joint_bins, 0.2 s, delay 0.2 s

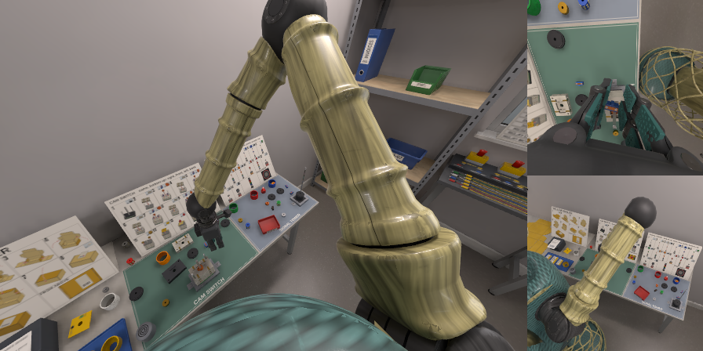R joints 128 3 36 126 -74 -31 4, 514 21 187, 0 -1 -100, -100 -1 0, 23. Torso joints 741. Base. Camera 129 -30 837, 70 -27 -66, -36 -93 0

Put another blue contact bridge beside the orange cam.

123 122 138 124 124 122 116 31 129 128 128 128
